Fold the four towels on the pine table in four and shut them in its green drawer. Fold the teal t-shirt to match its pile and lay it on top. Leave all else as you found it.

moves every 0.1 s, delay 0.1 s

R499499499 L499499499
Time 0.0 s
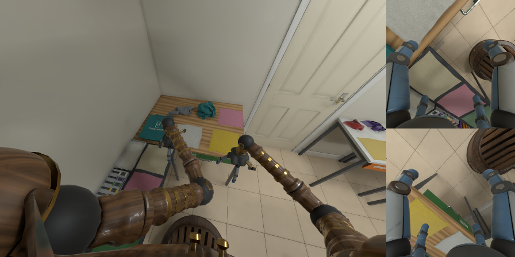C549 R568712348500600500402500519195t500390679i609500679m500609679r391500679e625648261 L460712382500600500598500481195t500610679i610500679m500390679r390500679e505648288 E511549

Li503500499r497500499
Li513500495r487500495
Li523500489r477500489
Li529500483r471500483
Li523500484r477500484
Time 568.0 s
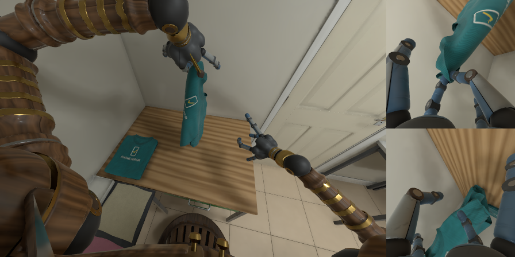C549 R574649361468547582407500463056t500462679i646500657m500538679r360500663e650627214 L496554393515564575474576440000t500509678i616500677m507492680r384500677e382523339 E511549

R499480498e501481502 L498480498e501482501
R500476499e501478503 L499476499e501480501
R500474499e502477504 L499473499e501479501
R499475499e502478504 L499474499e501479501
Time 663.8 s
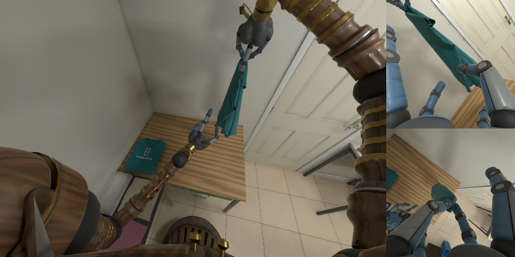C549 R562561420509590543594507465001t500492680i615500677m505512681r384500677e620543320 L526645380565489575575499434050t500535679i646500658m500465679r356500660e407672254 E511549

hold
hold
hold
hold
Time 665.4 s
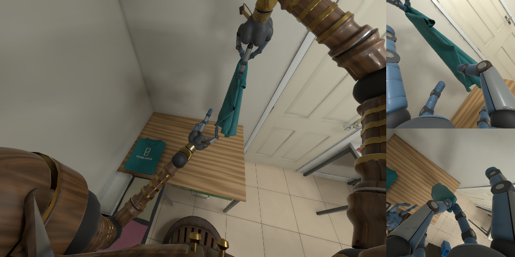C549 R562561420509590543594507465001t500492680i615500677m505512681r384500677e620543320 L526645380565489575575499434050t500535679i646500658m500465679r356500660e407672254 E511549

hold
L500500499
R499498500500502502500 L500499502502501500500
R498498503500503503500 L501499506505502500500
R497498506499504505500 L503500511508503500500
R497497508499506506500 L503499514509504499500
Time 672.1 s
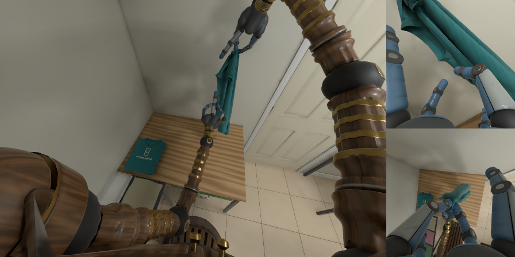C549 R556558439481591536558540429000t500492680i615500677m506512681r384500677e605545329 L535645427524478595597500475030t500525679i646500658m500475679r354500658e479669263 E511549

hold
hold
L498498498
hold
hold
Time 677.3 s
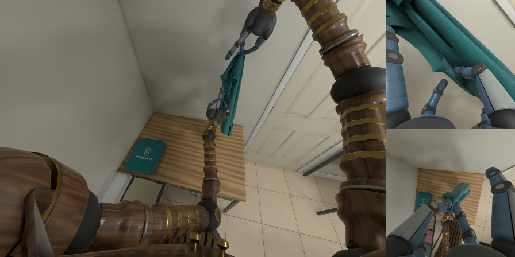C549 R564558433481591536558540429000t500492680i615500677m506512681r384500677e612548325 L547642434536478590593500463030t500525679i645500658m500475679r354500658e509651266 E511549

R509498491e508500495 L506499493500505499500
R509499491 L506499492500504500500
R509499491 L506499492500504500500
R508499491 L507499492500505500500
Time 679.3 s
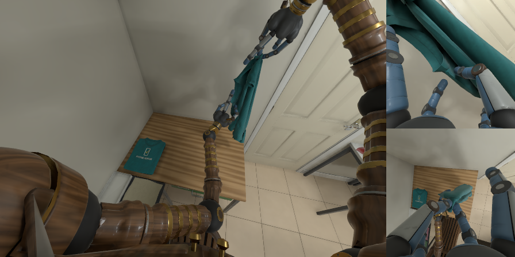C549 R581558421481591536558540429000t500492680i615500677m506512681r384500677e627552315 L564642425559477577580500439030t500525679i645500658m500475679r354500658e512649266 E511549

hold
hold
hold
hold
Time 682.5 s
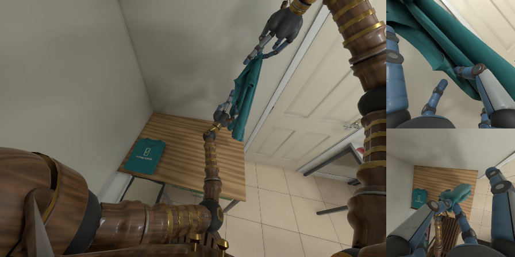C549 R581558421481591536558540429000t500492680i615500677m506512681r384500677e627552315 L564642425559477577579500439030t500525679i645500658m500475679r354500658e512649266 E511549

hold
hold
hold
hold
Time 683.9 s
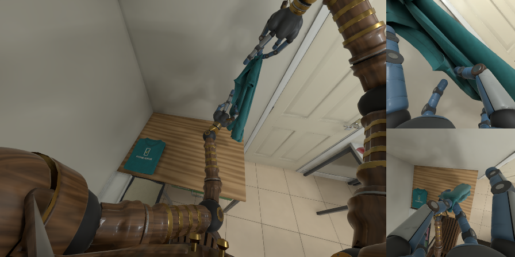C549 R581558421481591536558540429000t500492680i615500677m506512681r384500677e627552315 L564642425559477577579500439030t500525679i645500658m500475679r354500658e512649266 E511549

L499502500
L499503500
L499503500
L498504500
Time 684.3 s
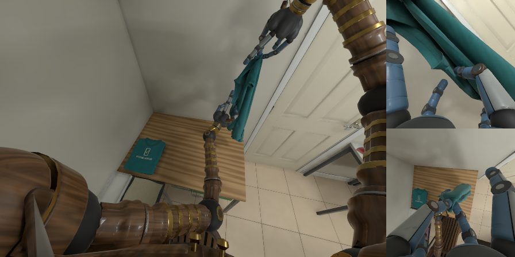C549 R581558421481591536558540429000t500492680i615500677m506512681r384500677e627552315 L564644425559477577580500439030t500525679i645500658m500475679r354500658e511649266 E511549

L498503499
L499502499
hold
hold
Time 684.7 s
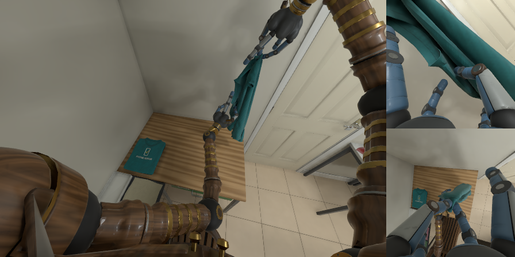C549 R581558421481591536558540429000t500492680i615500677m506512681r384500677e627552315 L564645425559477577579500439030t500525679i645500658m500475679r354500658e511649267 E511549

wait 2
L499498498t500495500m500504500
L500498497
L500499497t500495500m500505500
L501499497t500495500m500505500
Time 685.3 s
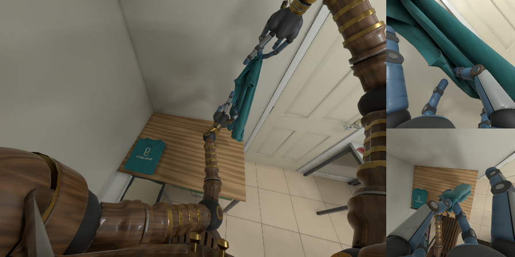C549 R581558421481591536558540429000t500492680i615500677m506512681r384500677e627552315 L565645425559477577579500439022t500520679i645500658m500478679r354500658e511649266 E511549

L501499497t500495500m500505500
L501499497t500495500m500505500
L500499497t500495500m500505500
L500498497t500495500m500505500
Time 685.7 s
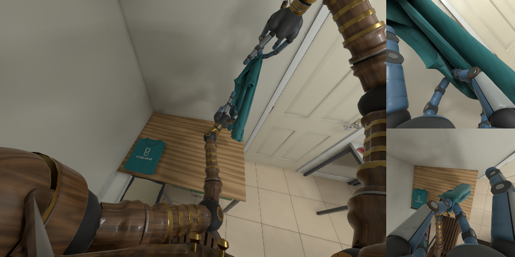C549 R581558421481591536558540429000t500492680i615500677m506512681r384500677e627552315 L566645424559477577579500439011t500515679i645500658m500484679r354500658e512649266 E511549

L500498497t500495500m500505500
L500499497t500495500m500506500
Lt500495500m500506500
Lt500494500m500507500
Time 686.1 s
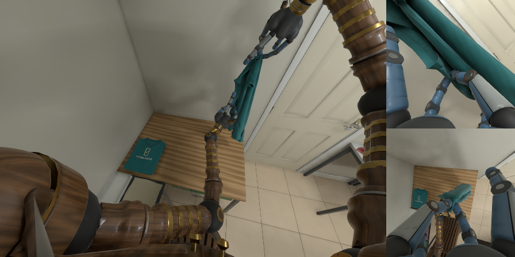C549 R581558421481591536558540429000t500492680i615500677m506512681r384500677e627552315 L566645423559477577579500439001t500509680i645500658m500489680r354500658e512649265 E511549

Lt500492500m500509500
hold
Lt500488493i499500501m500516492r503500502
Lt500480489i495500504m500527485r506500505
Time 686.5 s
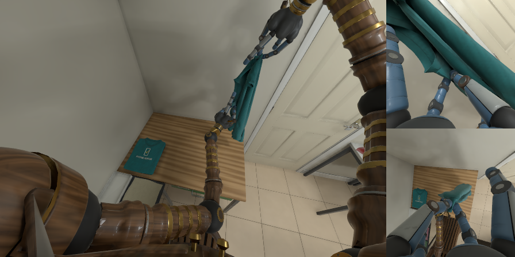C549 R581558421481591536558540429000t500492680i615500677m506512681r384500677e627552315 L566645424559477577579500439000t500509683i645500658m500489684r354500658e512649265 E511549

Lt500476486i491500507m500533481r508500506
Li491500507r508500506
Li492500506r508500506
Li492500506r508500505
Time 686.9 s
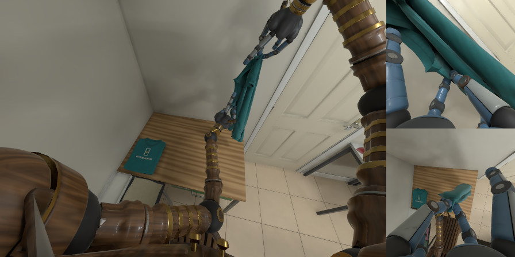C549 R581558421481591536558540429000t500492680i615500677m506512681r384500677e627552315 L566645424559477577579500439000t500509683i637500665m500491684r363500664e512649265 E511549

Li492500505r508500505
Li492500505r508500505
Li492500505r508500505
Li492500504r508500505
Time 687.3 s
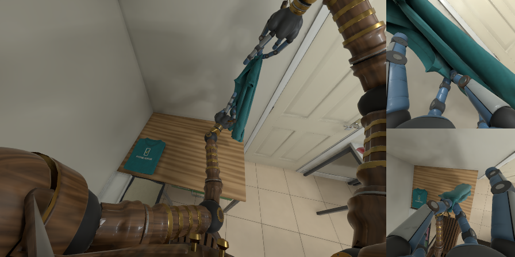C549 R581558421481591536558540429000t500492680i615500677m506512681r384500677e627552315 L566645424559477577579500439000t500509683i627500671m500491683r372500671e512649265 E511549

Li494500503r509500504
Li496500502r509500504
Li496500502
Li496500502
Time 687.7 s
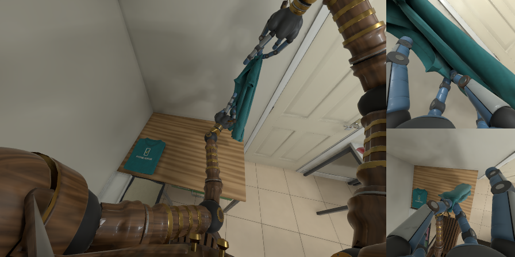C549 R581558421481591536558540429000t500492680i615500677m506512681r384500677e627552315 L566645424559477577579500439000t500509683i620500675m500491683r383500676e512649265 E511549

R499499498501499500500 Li497500501
R504502498502497499500 Li498500501
R511506498504495498500 Li498500500
R518510497505493498500e515512488 Li499500500
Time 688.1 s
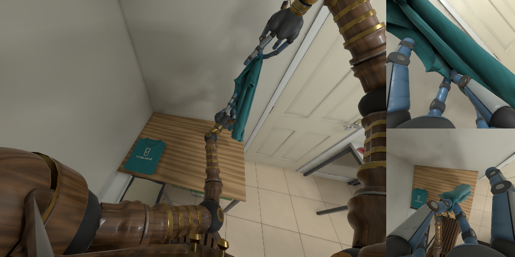C549 R583559421481591537561541432000t500492680i615500677m506512681r384500677e630554314 L566645424559477577579500439000t500509683i616500677m500491683r384500677e512649265 E511549

R523513496506491498500
R524515496507490497500
R523517496507490497500
R520518496507491497500
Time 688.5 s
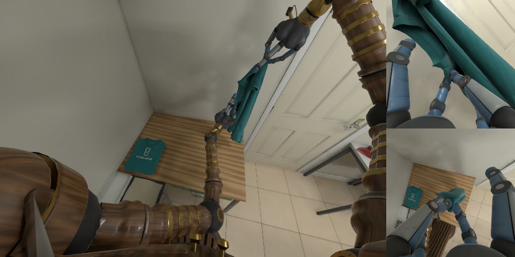C549 R594566420479588543571544445000t500492680i615500677m505512681r384500677e638562307 L566645424559477577579500439000t500509683i615500677m500491684r385500677e512649265 E511549

R519519496507492496500
R517520495506492495500e513518485
R516521495506493495500
R516522494506493496500
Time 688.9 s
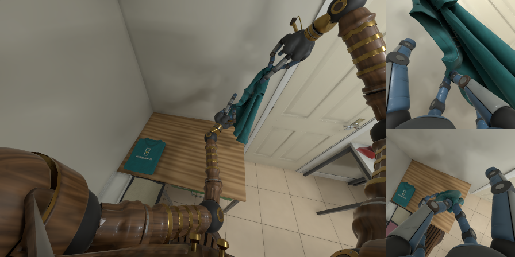C549 R603575419479585548580543459000t500492680i615500677m505512681r384500677e644571299 L566645424559478577579500439000t500509683i615500677m500491684r385500677e512649265 E511549

R516523494506493496500
R516524495506493496500
R516524495505493495500
R515523494505493495500e507520484
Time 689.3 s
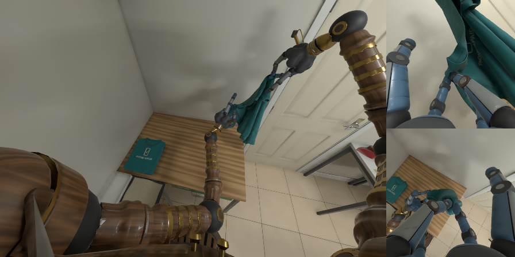C549 R610586417478582554587541472000t500492680i615500677m505512681r384500677e648582292 L566645424559478577579500439000t500509683i615500677m500491684r385500677e511649265 E511549

R514522495506494496500e507519483
R512517495505495497500
R507511496503497498500
R502505498501498499500
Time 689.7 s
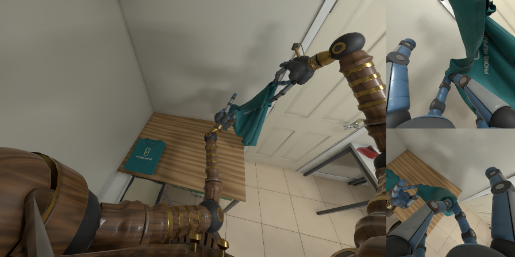C549 R617595416478579557591538483000t500492680i615500677m505512681r384500677e651590285 L566645424559477577579500439000t500509683i615500677m500491684r385500677e511649266 E511549

hold
hold
hold
hold
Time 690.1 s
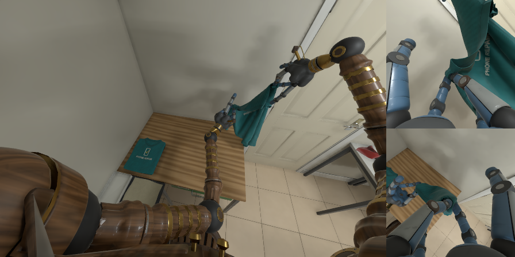C549 R617596416478579557591537484000t500492680i615500677m505512681r384500677e651590285 L566645424559477577579500439000t500509683i615500677m500491684r385500677e511649266 E511549

hold
hold
R498498498501500499500
hold
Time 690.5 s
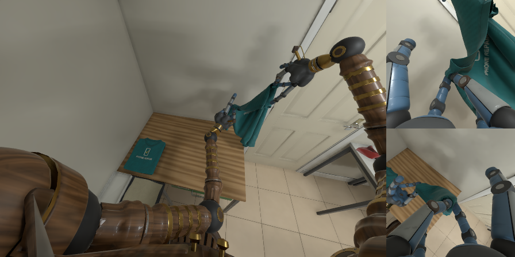C549 R617596416478579558591537484000t500492680i615500677m505512681r384500677e651590285 L566645424559477577579500439000t500509683i615500677m500491684r385500677e511649266 E511549

hold
hold
hold
hold
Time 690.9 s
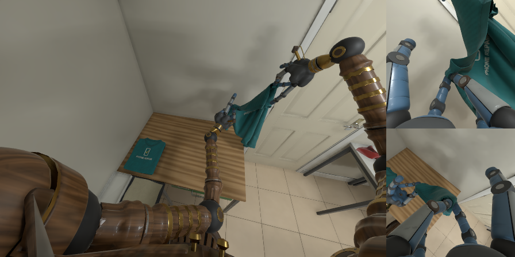C549 R617596416479579558592537484000t500492680i615500677m505512681r384500677e651590285 L566645424559477577579500439000t500509683i615500677m500491684r385500677e511649266 E511549

hold
hold
hold
hold
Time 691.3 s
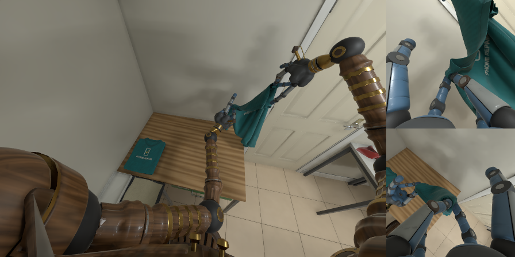C549 R617596416479579558592537484000t500492680i615500677m505512681r384500677e651590285 L566645424559477577579500439000t500509683i615500677m500491684r385500677e511649266 E511549

hold
hold
hold
hold
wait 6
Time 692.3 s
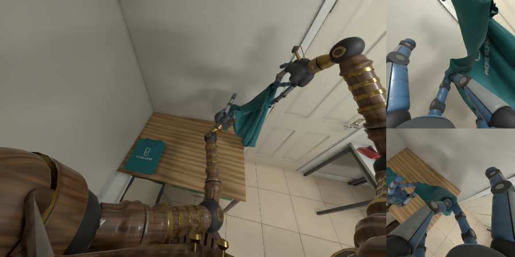C549 R617596416479579558592537484000t500492680i615500677m505512681r384500677e651590285 L566645424559477577579500439000t500509683i615500677m500491684r385500677e511649266 E511549

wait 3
Rt500516490i502500499m495476484r499500499
R499498498t500502495i512500494m495491491r489500494
R499497498t500485500i524500486m495512497r483500491
R499496498t500475501i520500488m496521499r478500487
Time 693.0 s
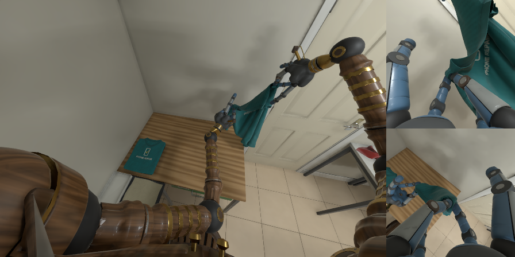C549 R618596416479579558592537484002t500491679i622500674m504512679r379500674e651590285 L566645424559477577579500439000t500509683i615500677m500491684r385500677e511649266 E511549

R499496498t500475500i516500489m498526501r482500488
R499497498i511500491m500517502r488500491
R499497498t500495499i508500493m500507501r493500494
R498497497r495500496
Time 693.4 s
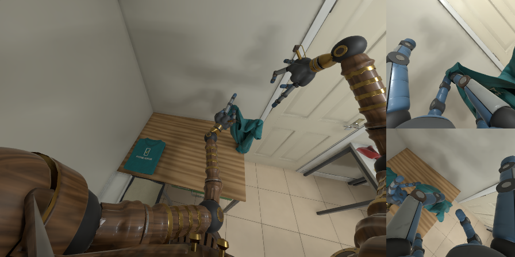C549 R618595415479579558592537484051t500465678i643500660m500535679r358500661e651590285 L566645424559478577579500439000t500509683i615500677m500491684r385500677e511649266 E511549

R498497497i503500497
R499497498i504500496
hold
Rr498500498
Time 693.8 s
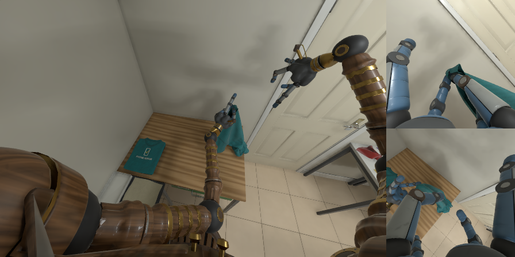C549 R618594415479579558592537484051t500465679i643500660m500535679r356500659e651589285 L566645424559478577579500439000t500509683i615500677m500491684r385500677e511649266 E511549

hold
Ri503500497
hold
hold
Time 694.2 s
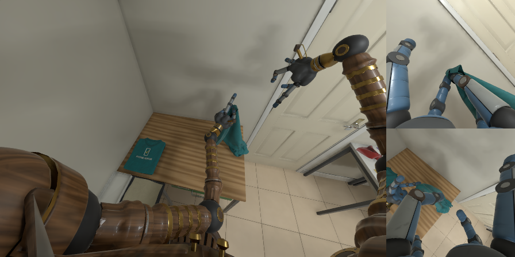C549 R618594415479579558592537484051t500465679i643500661m500535679r356500659e651589285 L566645424559478577579500439000t500509683i615500677m500491684r385500677e511649266 E511549

R497498498
Ri503500497
R497498499
hold
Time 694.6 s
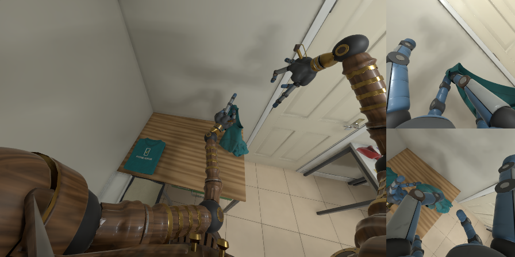C549 R618594415479579558592537484051t500465679i642500661m500535679r356500659e651589285 L566645424559478577579500439000t500509683i615500677m500491684r385500677e511649266 E511549

R498499499i503500497
hold
Ri503500497
Ri503500497
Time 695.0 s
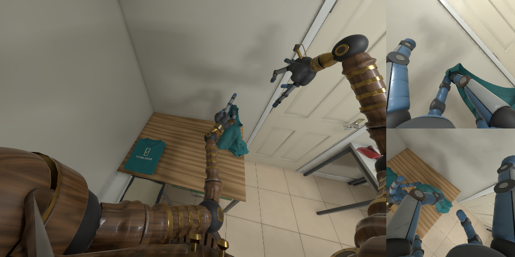C549 R618594415479579558592537484051t500465679i640500663m500535679r356500659e651589285 L566645424559478577579500439000t500509683i615500677m500491684r385500677e511649266 E511549

R498498496500499500500i503500497
R499495490502497499500i503500497
R500493482504494497500
R502491474505490495500
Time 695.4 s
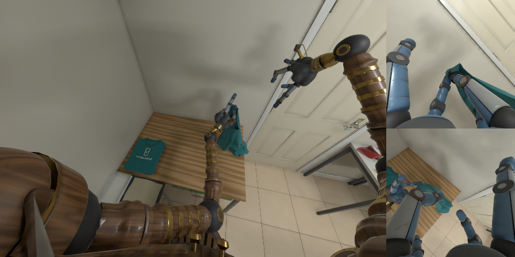C549 R618593412478578559593536488051t500465679i638500665m500535679r356500659e653591281 L566645424559478577579500439000t500509683i615500677m500491684r385500677e511649265 E511549

R501490471506488494500e510507477 L499498498
R499492472507487494500e509508477
R497496475508488494500i506500495
R496499480509489494500
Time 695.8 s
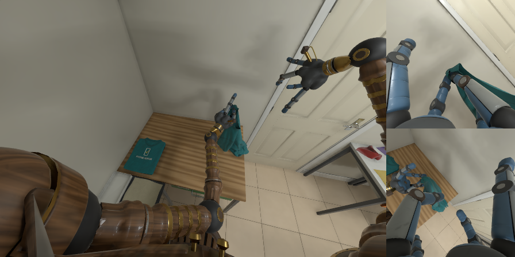C549 R618590401474574563596527508051t500465679i637500665m500535679r356500659e656595271 L566645424559477577579500439000t500509683i615500677m500491684r385500677e511649266 E511549

R494502483509489494500
R492504484509489494500i505500496
R492505485509489494500i505500496
R493506485509489495500i505500496
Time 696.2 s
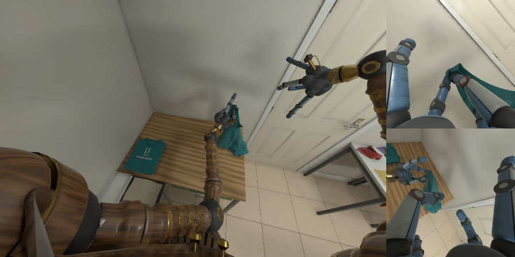C549 R616591394470567568595515527051t500465679i641500662m500535679r356500659e656605262 L566645424559478577579500439000t500509683i615500677m500491684r385500677e511649266 E511549

R493506484509489495500i504500496e497519483
R493505484509489494500
R492505485509489494500
R492506486509489494500
